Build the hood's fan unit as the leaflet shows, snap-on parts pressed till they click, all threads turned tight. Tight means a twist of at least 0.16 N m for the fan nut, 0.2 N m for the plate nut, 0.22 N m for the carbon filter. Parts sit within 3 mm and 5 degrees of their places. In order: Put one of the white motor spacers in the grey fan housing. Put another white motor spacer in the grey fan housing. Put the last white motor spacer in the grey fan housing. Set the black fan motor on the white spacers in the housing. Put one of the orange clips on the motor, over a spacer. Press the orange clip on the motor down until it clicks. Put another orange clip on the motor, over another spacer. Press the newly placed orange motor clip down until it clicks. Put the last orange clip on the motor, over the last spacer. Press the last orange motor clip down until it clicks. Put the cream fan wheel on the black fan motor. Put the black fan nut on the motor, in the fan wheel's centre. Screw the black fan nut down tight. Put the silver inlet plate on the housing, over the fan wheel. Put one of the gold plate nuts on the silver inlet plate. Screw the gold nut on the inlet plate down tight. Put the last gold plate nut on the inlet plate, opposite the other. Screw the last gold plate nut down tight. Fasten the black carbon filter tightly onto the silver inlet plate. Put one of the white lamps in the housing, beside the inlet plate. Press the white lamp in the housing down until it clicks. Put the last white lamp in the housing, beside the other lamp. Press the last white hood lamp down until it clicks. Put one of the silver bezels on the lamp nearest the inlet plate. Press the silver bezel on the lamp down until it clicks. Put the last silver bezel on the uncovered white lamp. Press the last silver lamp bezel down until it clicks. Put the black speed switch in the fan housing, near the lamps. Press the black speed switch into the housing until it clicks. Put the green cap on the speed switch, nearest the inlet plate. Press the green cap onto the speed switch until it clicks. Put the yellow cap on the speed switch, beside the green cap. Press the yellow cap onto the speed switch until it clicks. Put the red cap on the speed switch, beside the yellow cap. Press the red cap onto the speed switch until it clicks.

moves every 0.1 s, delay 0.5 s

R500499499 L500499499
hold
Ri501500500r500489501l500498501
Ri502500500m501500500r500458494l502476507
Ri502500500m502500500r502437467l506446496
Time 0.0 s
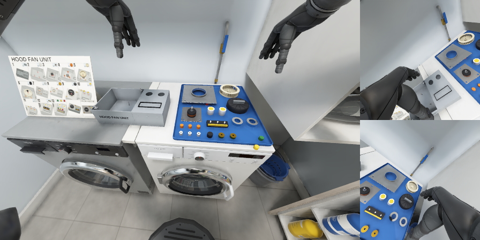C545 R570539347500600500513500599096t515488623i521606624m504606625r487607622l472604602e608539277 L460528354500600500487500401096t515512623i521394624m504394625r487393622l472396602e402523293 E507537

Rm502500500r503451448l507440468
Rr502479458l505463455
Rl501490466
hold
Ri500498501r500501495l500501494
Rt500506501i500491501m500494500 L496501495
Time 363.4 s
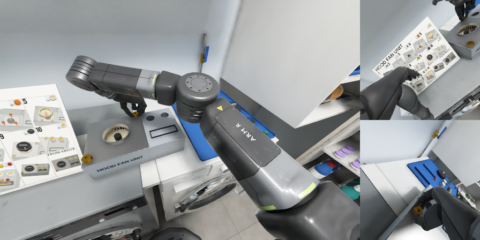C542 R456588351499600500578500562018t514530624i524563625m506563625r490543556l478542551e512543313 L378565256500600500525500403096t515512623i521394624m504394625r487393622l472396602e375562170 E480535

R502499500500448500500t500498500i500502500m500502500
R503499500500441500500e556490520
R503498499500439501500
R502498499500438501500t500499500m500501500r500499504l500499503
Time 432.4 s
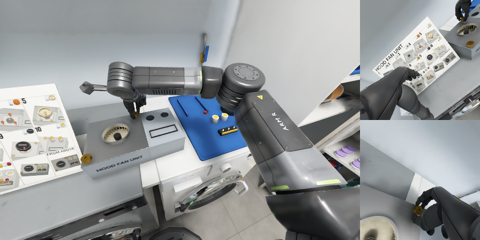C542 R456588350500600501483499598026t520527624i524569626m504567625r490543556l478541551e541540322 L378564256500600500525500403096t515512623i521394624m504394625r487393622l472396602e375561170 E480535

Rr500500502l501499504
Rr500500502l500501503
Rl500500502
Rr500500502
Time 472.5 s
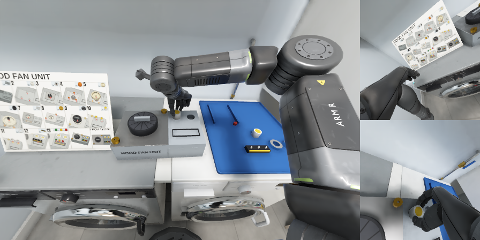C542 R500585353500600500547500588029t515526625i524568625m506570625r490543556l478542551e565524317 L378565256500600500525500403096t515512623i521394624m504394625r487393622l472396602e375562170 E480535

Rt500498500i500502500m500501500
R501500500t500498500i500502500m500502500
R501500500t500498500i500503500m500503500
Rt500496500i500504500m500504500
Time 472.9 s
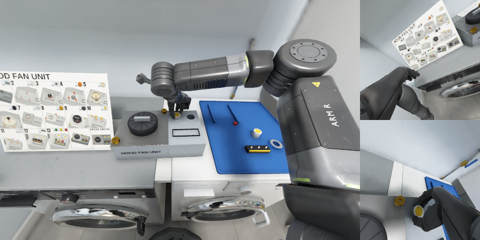C542 R500589352500600500547500588029t516526625i524568625m506570625r490543556l478542551e565526318 L378565256500600500525500403096t515512623i521394624m504394625r487393622l472396602e375562170 E480535

Rt500496500i500502500m500502500r500499502l500499502
Ri500501500m501500500r500497504l500499503
Rr500498506l501498505
R501498500m500499500r500500504l501499503
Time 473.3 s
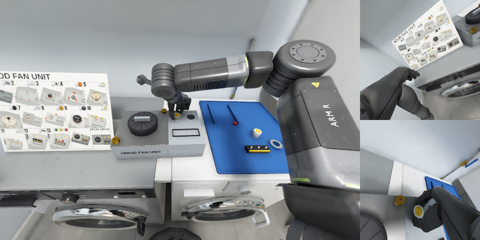C542 R500589353500600500547500588034t516523625i524571625m506572625r490543556l478542551e565526318 L378565256500600500525500403096t515512623i521394624m504394625r487393622l472396602e375562170 E480535

R502495500r500500503l501498503
R502491499t500504500i500497500m500498500r500500504l501499504
R502491499t500509500i500492500m500492500
R502493499t500513500i500488500m500488500l500500502
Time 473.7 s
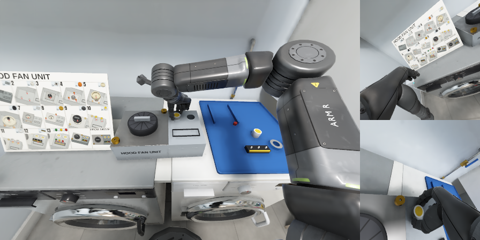C542 R500589353500600500547500588040t515519625i524573625m507574625r490540560l478541554e565526318 L378565256500600500525500403096t515512623i521394624m504394625r487393622l472396602e375562170 E480535

R502496500t500503500i500497500m500497500
Rt500507498i499497499m500498499r500500499l500500499
Rt499501500i500497500m500498500r500500501l501500500
Rt500502500i500498500m500498500r500500501
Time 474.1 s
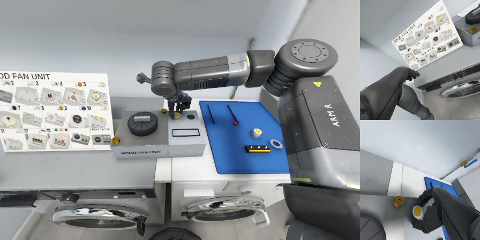C542 R500587352500600500547500588032t516523625i524570625m506571625r490540565l479539559e566525318 L378565256500600500525500403096t515512623i521394624m504394625r487393622l472396602e375562170 E480535

R501500499t501507498i500496499m500496499r500500499l500500499
R501502499t500501500i500498500m500498500r500499500l500500501
R501505500t500503500i500499500m500499500l500501500
R501507500t500507498i499496499m500497499r500500498l500501498
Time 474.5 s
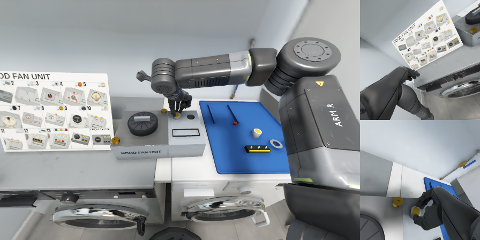C542 R501586352500600500547500588017t515532624i523563625m506564625r490541565l479539559e566525318 L378565256500600500525500403096t515512623i521394624m504394625r487393622l472396602e375562170 E480535

R501509500t500499500i500501500m500499500r500501500l501500500
R502512500t501506498i500497499m500497499r500501499l500500499
R502513501t501512496i500495498m500495498r500500497l500500498
R503514501t501515495i499494498m500494498r500500497l500500497
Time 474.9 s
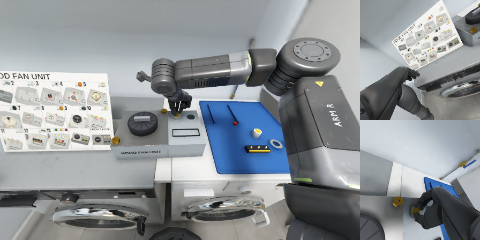C542 R501586352500600500547500588012t516534624i523560625m506562625r490540566l479539560e566525318 L378565256500600500525500403096t515512623i521394624m504394625r487393622l472396602e375562170 E480535

Rr500500497l501501498
R504512504r500500497l501501498
R504507506t500492503i501507503m500507503r500500502l500500502e497499500
R504502505t500486504i502512503m500510503e498497499
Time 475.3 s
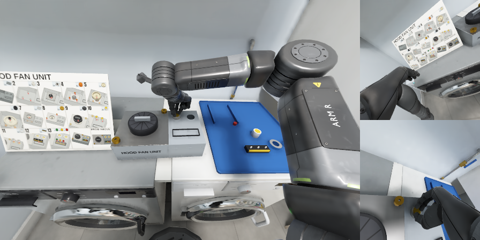C542 R500587353499600501547500588006t515537623i523557624m506558623r490541564l479540558e566526319 L378565256500600500525500403096t515512623i521394624m504394625r487393622l472396602e375562171 E480535

R504498504t500478504i502519503m500514503l500500502e499495498
R502495501t500473502i501524501m500518501r500500502l500500502
Rt500474500i500521500m500515500r500500502
Rt500495500i500505500m500508500r500500502
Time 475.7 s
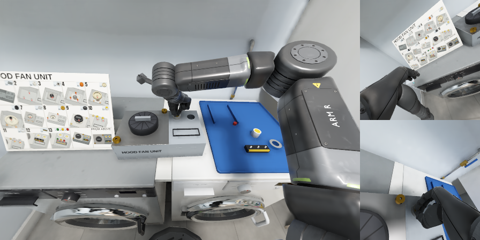C542 R500587353499600500547500588002t515539622i523555623m506557623r490540562l479540556e566526319 L378565256500600500525500403096t515512623i521394624m504394625r487393622l472396602e375562171 E480535

R501498499t500505499i500496500m500500501l500499501
Rt499508500i500493500m500497500
hold
Rt500502500l501500500
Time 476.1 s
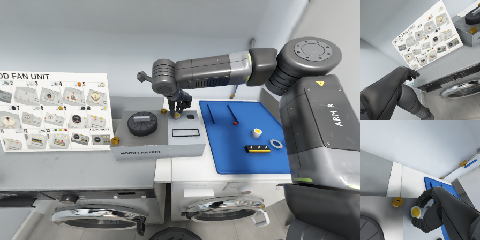C542 R501586352500600500547500588048t515514625i524579625m506575625r490540565l478540559e566525317 L378564256500600500525500403096t515512623i521394624m504394625r487393622l472396602e375562170 E480535

R501503500
R501506499t500501500
R501509499
R501509500
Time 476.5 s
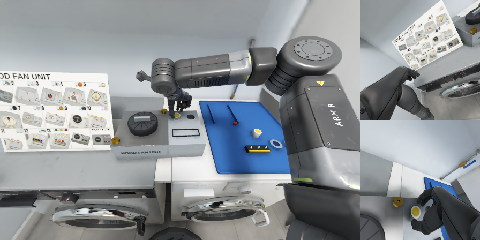C542 R501586353500600500547500588041t515519624i524574625m506574625r490540566l478539560e566524317 L378565256500600500525500403096t515512623i521394624m504394625r487393622l472396602e375562170 E480535

hold
R501502500
hold
Rt500505500i500496500m500496500
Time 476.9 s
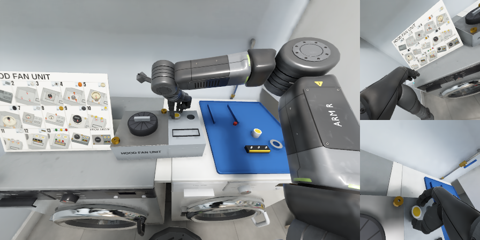C542 R500588352500600500547500588040t515520624i524574625m506574625r490540566l479539560e566525318 L378565256500600500525500403096t515512623i521394624m504394625r487393622l472396602e375562170 E480535

hold
Ri500496500m500496500
Rt500504500i500496500m500496500
Rt500499500i500496500m500501500
Rt500503499i500499500m500499500
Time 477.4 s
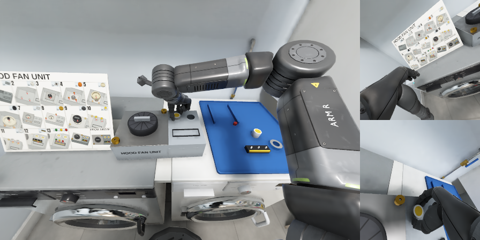C542 R500589353500600500547500588035t515522624i524571625m506572625r490540566l479539560e565526318 L378565256500600500525500403096t515512623i521394624m504394625r487393622l472396602e375562170 E480535

Rt501511497i499497499m500495498r500500498l500500498
Rt501517496i499494498m500492498r500500497
R501498499t501512497i499495498m500495498r500500497l501500497
R502496500t501512498i499494499m500494499r500500497
R502495500t501512497m500494498r500500497l501501497
Rt501514497i499493499r500500497
Rt501516496i499492498m500493497r500500497l500500498
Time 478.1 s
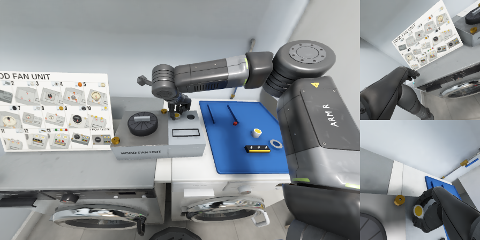C542 R500590352500600500547500588029t515525624i524569625m506569625r490540564l479539558e565526318 L378565256500600500525500403096t515512623i521394624m504394625r487393622l472396602e375562170 E480535

Rt501518495m499492497r500500497l500500498
Ri499492498l500500498
Rt501513496i499494498m500494498
R501497500t500505499i500498499m501498499r500500501l500500501
